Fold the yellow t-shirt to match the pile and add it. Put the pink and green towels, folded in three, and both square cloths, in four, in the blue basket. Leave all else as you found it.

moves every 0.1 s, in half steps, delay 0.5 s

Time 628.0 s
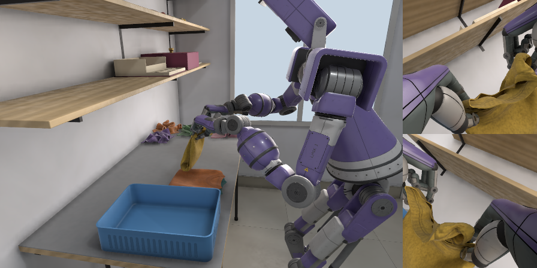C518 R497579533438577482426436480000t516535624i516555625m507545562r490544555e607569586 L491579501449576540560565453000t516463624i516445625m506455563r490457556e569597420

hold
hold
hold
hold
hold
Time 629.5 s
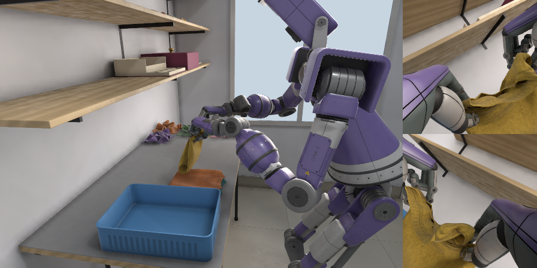C518 R494580528438577482426436480000t516535624i516555625m507545562r490544555e604571582 L488580496449576540560564453000t516463624i516445625m506455563r490457556e568596416

R468510476 L468510476
R471510479502502501500 L472512477
R476510483 L475510480
R485512488 L483510488
R489512494 L488512492
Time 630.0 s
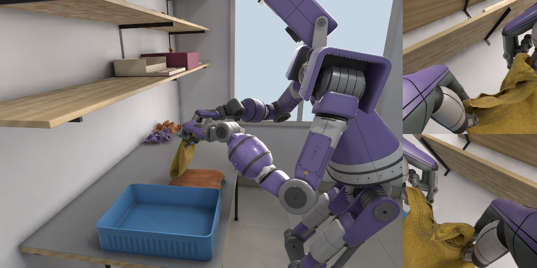C518 R486582522438577482426436480000t516535624i516555625m507545562r490544555e595576575 L479582490450576540560564452000t516463624i516445625m506455563r490457556e563593409

R494514498 L495514496
R498514499 L500516500
R501516498 L502516501
R500516500 L500516500
R500518500 L500516500
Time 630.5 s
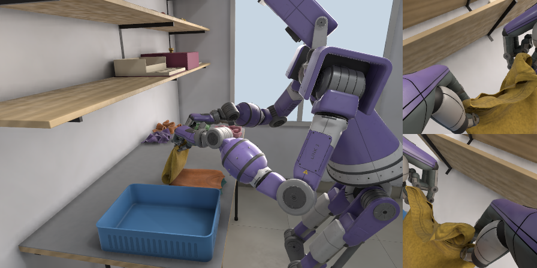C518 R480585518438577483426436480000t516535624i516555625m507545562r490544555e590580570 L473585486450576540560565452000t516463624i516445625m506455563r490457556e561591405

R502518501 L500518500
R506516500499500502500 L505518498
R511514500499500504500 L511516498501500503500
R516514497499500504500 L517514495503500503500
R521516495499500504500 L523514495503500503500
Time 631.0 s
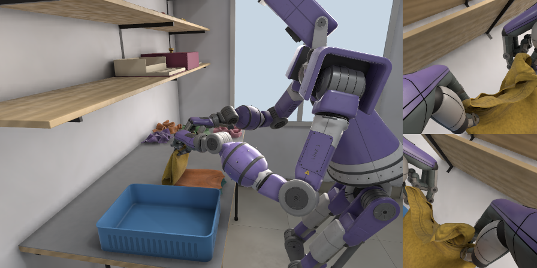C518 R480589517438577483426436480000t516535624i516555625m507545562r490544555e591581569 L473589486450576540560565452000t516463624i516445625m506455563r490457556e562592405

R525516494499500504500 L525516494503500503500
R527518495498500506500 L527518495503500503500
R527518495498500506500 L525518494504500506500
R527520495500500506500 L525518494504500506500
R525520494500500506500 L525520494502500505500
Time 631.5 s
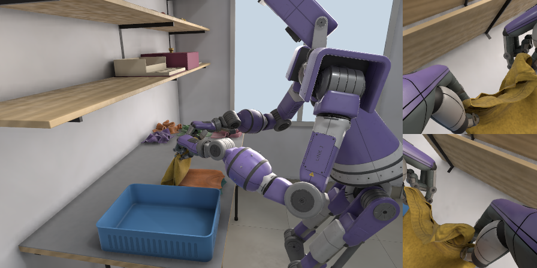C518 R483593517436575483428433480000t516535624i516555625m507545562r490544555e596584567 L477593485448575541558566453000t516463624i516445625m506455563r490457556e567593404

R525522494498500506500 L525522494502500505500
R527522495498500506500 L527524495505500504500
R527524495498500506500 L527524495505500504500
R527524495498500506500 L528526493502500505500
R527528495498500506500 L528526493502500505500
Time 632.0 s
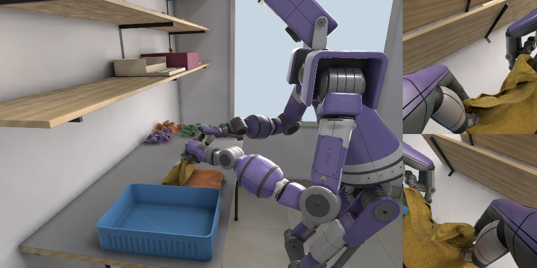C518 R490598515432571482432430481000t516535624i516555625m507545562r490544555e606588562 L483598483445571544555570455000t516463624i516445625m506455563r490457556e577595402

R527526495500500506500 L525526494505500504500
R527528495500500506500 L525528494505500504500
R525528496498500506500 L524528494504500506500
R521528495498500506500 L521528495502500505500
R518526496498500506500 L518526496503500503500
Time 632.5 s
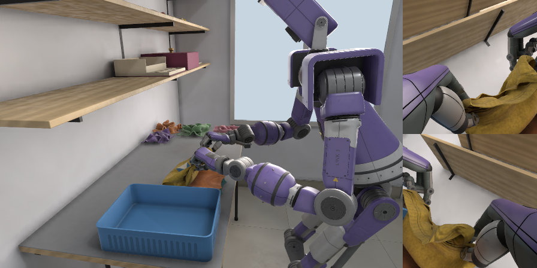C518 R497605514428567480435426483000t516536624i516555625m507545562r490544555e616592556 L491605482442567546552574458000t516463624i516445625m506455563r490457556e587596400

R518526496 L518526498503502503500
R516526497499500502500 L518526498
R516526497499500504500 L517528495501500503500
R514524497 L514524497
R513522498499502504500 L514522497503500503500
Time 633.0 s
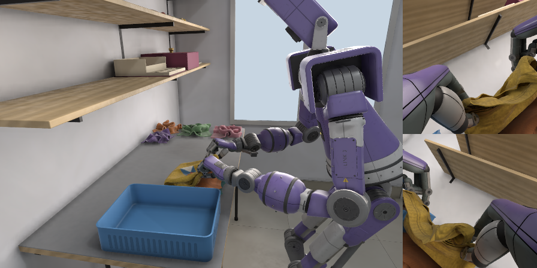C518 R504612513425562479440422483000t516536624i516555626m507545562r490544555e625594548 L497612481439563549549578461000t516463624i516445625m506455563r490457556e594596400

R511520498 L511520498503500503500
R510516497499500504500 L507516498
L504508499
hold
hold
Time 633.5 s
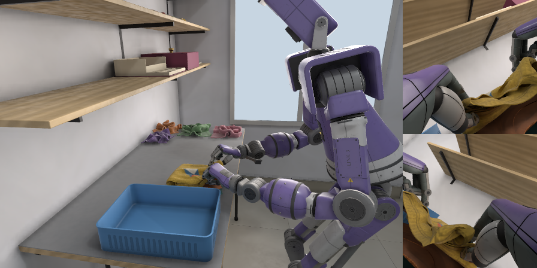C518 R508618512423560479442420485000t516536624i516555626m507545562r490544555e629595543 L501618480438560550547580462000t516463624i516444625m506455563r490457556e598595400

hold
hold
hold
hold
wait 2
R502502501501500503500 L502502501501500503500
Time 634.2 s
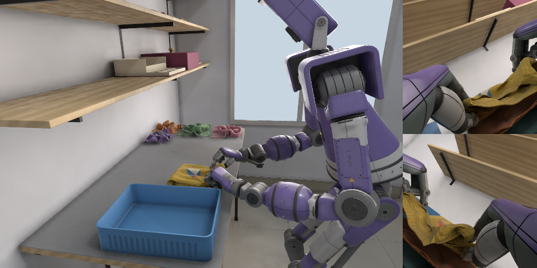C518 R509620512422559479443419485000t516536624i516555626m507545562r490544555e630595541 L502620480437559551546580463000t516463624i516444625m506455563r490457556e598595400

R504504501 L504504501502500505500
R504504501499500504500 L504504501504500506500
R504504501499500504500 L504504499505500504500
R503502499t501515495i503485494m500500502r500499502 L502500501t501487496i502514495m500500502r500500502
R499498497t500506498i501496498m500499507r500499505 L499498502t500497499i501503498m500501505r500501505
R498496499t499498500i499505500r500497507 L499496502t500503501i500496500m500503508r500500507
R498494499m499499508r500499506 L499494502t499503501i499495500m500501508r500501506
R498494499t499493500i498508499m499500503r500499505 L499494502t500508500i499492500m500500506r500501505
R498494499t500496500i499504499m500500502r500499504 L497494501t500505500i499495500r500502503
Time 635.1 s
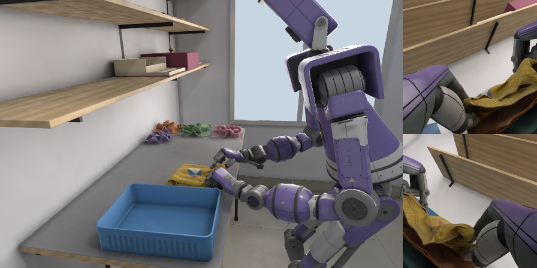C518 R509621512420556478446417485000t516536624i516555626m507545562r490544556e630595539 L503621480435555552543583465000t516463624i516444625m506455563r490457556e599595401

R498494499t500493500i499507500m500500502 L497494501t500507500i499494500m500500502
Rt500497500i499503500 L500494500t500503500i500498500
R507496498t500495500i500505500 L507496498t500504500i500496500
R515496499t500498500m500500501 L515500495t500502500i500498500
R522498499t500496500i500505500 L520500492t500504500i500496500
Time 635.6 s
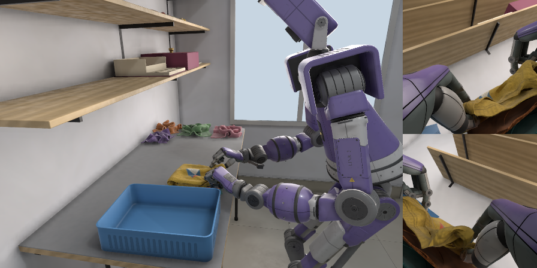C518 R509620512420556478446417485006t515532624i515562625m506544572r490541564e630595540 L503620480435556552543583465007t515469624i515437625m507457573r490459565e599595401

R524498498t500497500 L522498491
R526496499t501496500i500503500 L525496490t500505500i500496500
R528498499t500496500i500503500 L527496490
R532496499 L530494487i500497500
R537492498 L533492486t500502500
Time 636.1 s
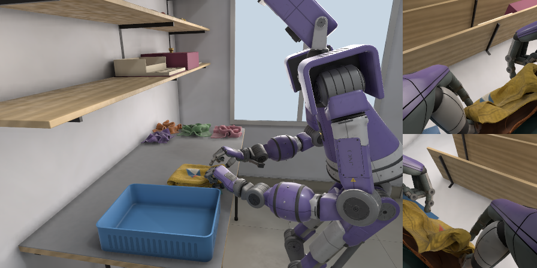C518 R511618511420556479446417485015t515526624i515568625m506544574r490540566e633594540 L505619480435556552543583465014t515474624i515432625m507457574r490460566e601595400

R539488499 L535490485
R539486499t500499500i500501500 L537488486t500502500i499499500
R534486499 L532488488t500501500
R526490499 L525490490i500499500
R515494499 L515494495
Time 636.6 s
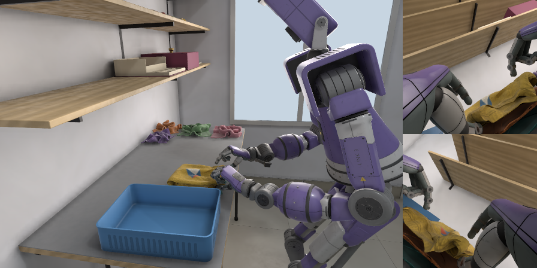C518 R519617511420557479445418485022t515521624i515573625m506544574r490540566e641591539 L512617477435556552543583465022t515479624i515427625m507457574r490460566e609592397

hold
hold
hold
hold
hold
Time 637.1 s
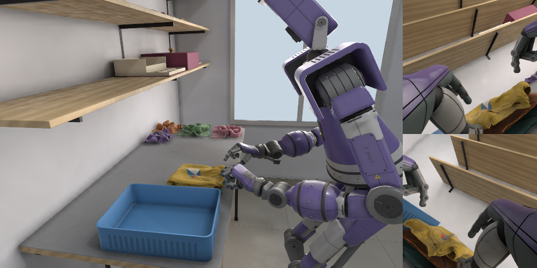C518 R528614511420556479446417485024t515520624i515574625m506544574r490540566e648587539 L520614473435556552543583465024t515480624i515426625m507457574r490460566e616588394

R502502501 L502500501
hold
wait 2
R494486506502498494500 L492486497495502496500
R489472513504496489500 L486472497491504490500
R488460517505496485500 L480462497490506488500
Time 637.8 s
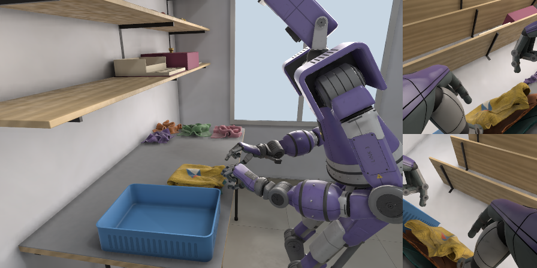C518 R528614511420556479446417485024t515520624i515574625m506544574r490540566e648587539 L520614474435555552543583465024t515480624i515426625m507457574r490460566e616588394

R485456518505496485500 L478456496488504487500
R483454519504494484500 L477452494488504487500
R483452519504494484500 L476452496490504488500
R481454519505496485500 L473456497490506488500
R477458517505496485500e446464580 L472458496488506487500
R472460518506496483500 L468460495486504486500
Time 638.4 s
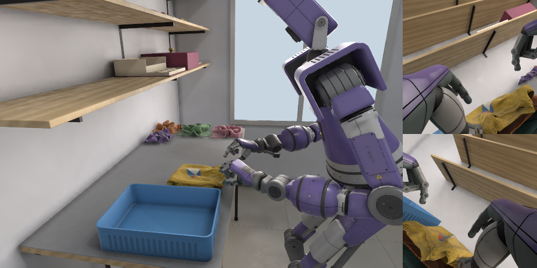C518 R526608514426564478439423481024t515520624i515574625m506544574r490540566e645584552 L517608473441563550548578459024t515480624i515426625m507457574r490460566e611588389

R469464516507496479500 L465464498485504484500
R464466517508494477500 L458466500485504484500
R457464519510494478500 L453464500485504484500
R452464521510496478500 L449464499483504483500
R452466521507496479500 L449466499483506483500
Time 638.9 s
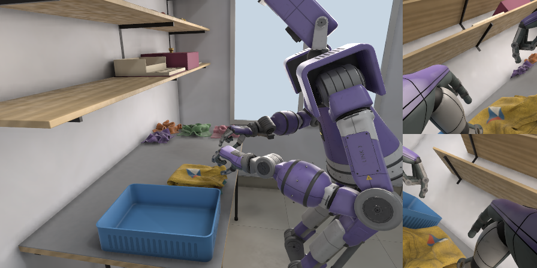C518 R521597518437575478430433475024t515520624i515574625m506544574r490540566e631575574 L511597471451575545554566448024t515480624i515426625m507457574r490460566e596587383

R450468520507496479500 L447468500483506483500
R452468521510496478500 L449470501483504483500
R453470517508494477500 L453472502485504484500
R459474515507494479500 L456476503485504484500
R464476511507496479500 L461478503483504483500
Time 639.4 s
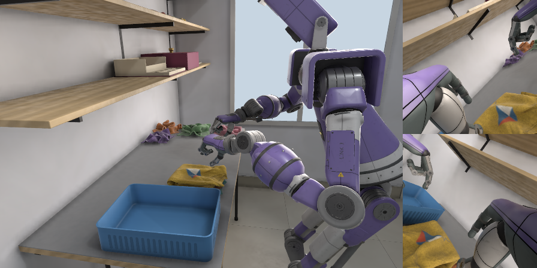C518 R511588524454587483419451467024t515520624i515574625m506544574r490540566e608562588 L499588471465587534561549438024t515480624i515426625m507457574r490460566e569583382

R474482508507496479500 L471482503484504486500
R485488505 L485488501490504492500
R495494502501498496500 L496496501
hold
hold
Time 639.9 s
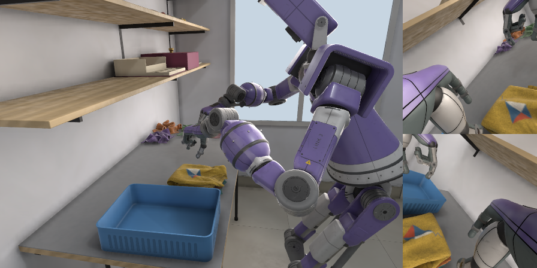C518 R500581529474596489413471461024t515520624i515574625m506544574r490540566e590556589 L487581471481596521564528429024t515480624i515426625m507457574r490460566e546574388

hold
B500498500
B500496500
B500494500
B501491500
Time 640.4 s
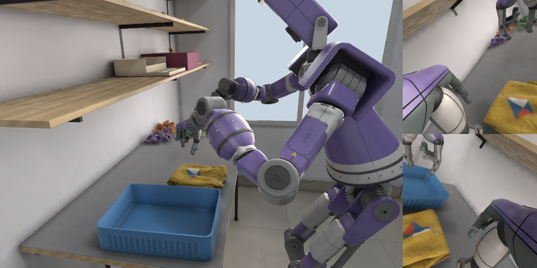C518 R497579530481598491412479458024t515520624i515574625m506544574r490540566e586555588 L485579471486598515564521426024t515480624i515426625m507457574r490460566e542572390

B501488499
B501486499
B500484499
R500500500 B501481500
B501479499
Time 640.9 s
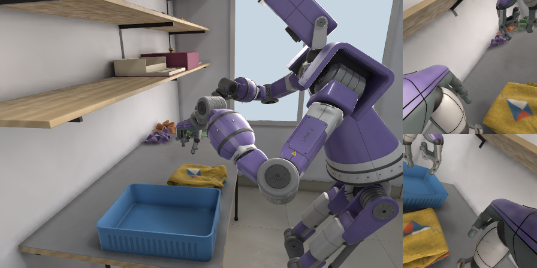C518 R498579532481598491412479458024t515520624i515574625m506544574r490540566e586555590 L485579473486598515564521426024t515480624i515426625m507457574r490460566e543572393

B501477499
B501474499
B501473499
B501471499
B502469499
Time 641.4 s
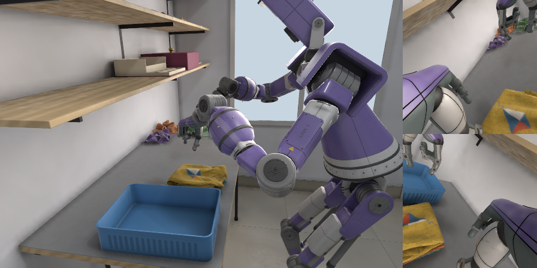C518 R499579541481598491411479459024t515520624i515574625m506544574r490540566e588555600 L486579482486598515564521426024t515480624i515426625m507457574r490460566e544572402

B502467499
B502466498
B501465498
B501463499
B502463499
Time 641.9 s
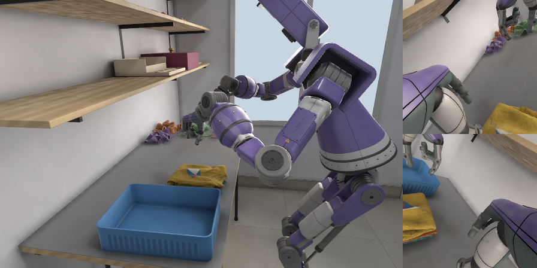C518 R502579557481598491411479459024t515520624i515574625m506544574r490540566e591555614 L489579498486598515564521426024t515480624i515426625m507457574r490460566e546572417

B502461499
B502460498
B502460498
B502460498
B502460499
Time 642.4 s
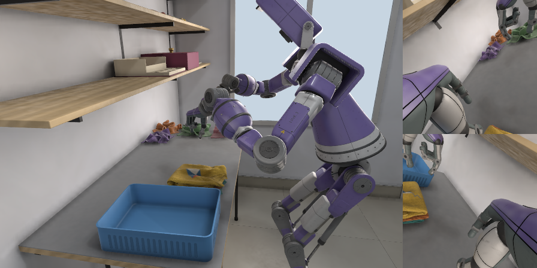C518 R505579576481598491411479459024t515520624i515574625m506544574r490540566e594555634 L492579517486598515563521425024t515480624i515426625m507457574r490460566e549572436

B502459499
B502459498
B502459498
B502460498
L499500497 B502460499
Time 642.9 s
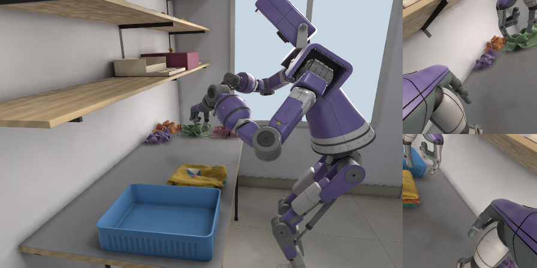C518 R509579598481598491411479460024t515520624i515574625m506544574r490540566e598555655 L495579539486598515563521425024t515480624i515426625m507457574r490460566e552572458

B502462499
B501463499
B501464498
R501500498 B502464498
B502465499
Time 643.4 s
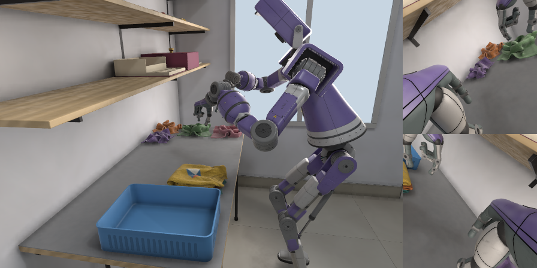C518 R513579620481598491411479461024t515520624i515574625m506544574r490540566e603555677 L499579562486598516562521424024t515480624i515426625m507457574r490460566e555572480

B502467499
B501469499
B501471499
B501473499
B501475499
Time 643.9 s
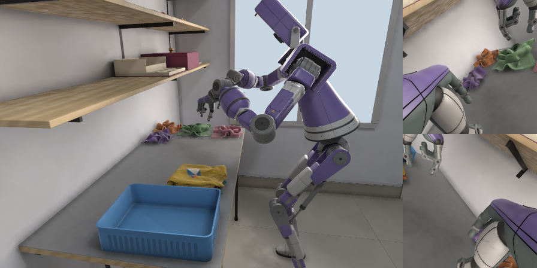C518 R517579640481598491410479461024t515520624i515574625m506544574r490540566e607555696 L502579582486598516562521424024t515480624i515426625m507457574r490460566e558572499

B501477499
B501479499
B501482499
B501485499
B501486500
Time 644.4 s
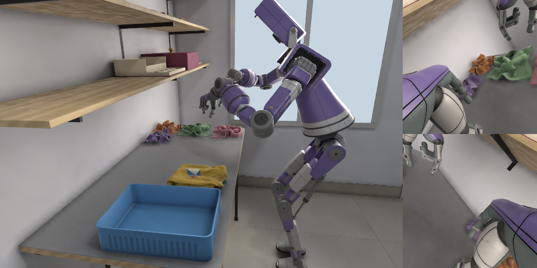C518 R520580656481598491410479461024t515520624i515574625m506544574r490540566e610555711 L505579597486598516562521424024t515480624i515426625m507457574r490460566e560572514

B501489500
B500491500
B500494499
hold
hold
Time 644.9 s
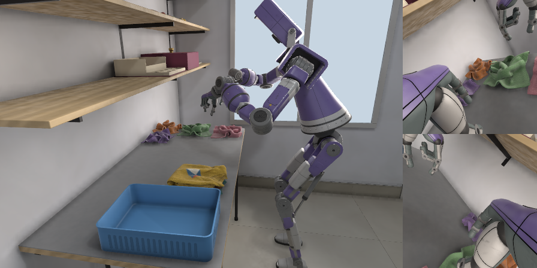C518 R521579665481598491410479462024t515520624i515574625m506544574r490540566e612555720 L507579607486598516561521424024t515480624i515426625m507457574r490460566e562572524

hold
R502512513501504498500 L504512518499494497500
R502526530502506494500t500499500i500501500 L510526538497488497500t500501500
R502532537502508494500 L512532545496486494500
R502532535502508494500 L510532544496486494500
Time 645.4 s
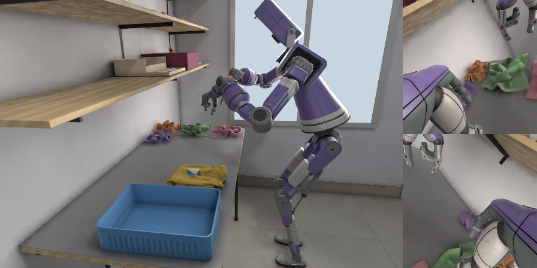C518 R522579668481598491410479462024t515520624i515574625m506544574r490540566e613555723 L507579609486598516561521424024t515480624i515426625m507457574r490460566e562572527

R502532535502508494500 L509532541495486496500
R504532537500508494500 L512532545497486497500i500499500
R504532536500508494500 L512532545498486495500
R502532535502510494500 L511532546496488494500
R502532535502510494500 L510532544496488494500
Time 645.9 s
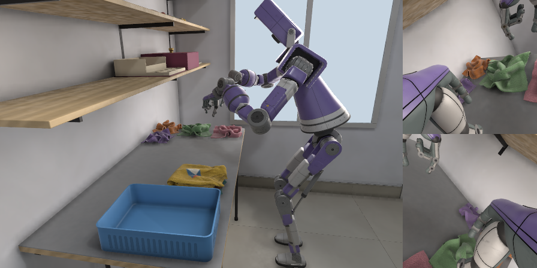C518 R523585674484599494407483466025t515519624i515575625m506544574r490540566e616555724 L509585618489599512569516429025t515481624i515426625m507457574r490460566e561576535

R502532535503508492500t500499500i500501500 L510532542497486497500
R502532535503508492500 L510532544495486496500
R502532537502508494500 L512532545496486494500t501501500i500499500
R502532537502508494500 L510532544498486495500
R502532535502508494500 L510532544498486495500t500501500
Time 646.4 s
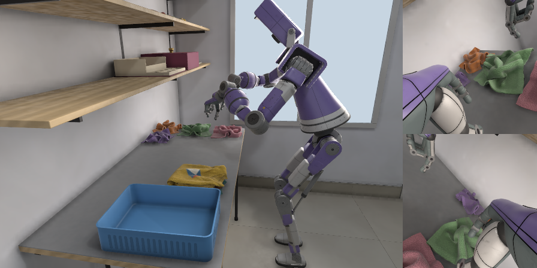C518 R524594684489599496404488474025t515519624i515575625m506544574r490540566e619555725 L512594629492599508578511438025t515481624i515425625m507457574r490460566e562581548

R503532533502508494500 L510532544495486496500
R502532535502508494500t501499500 L510530544495486496500
R502532537502508494500 L512532545498486495500
R503528533502508494500t500499500 L509530539498488495500
R501518520 L506518524
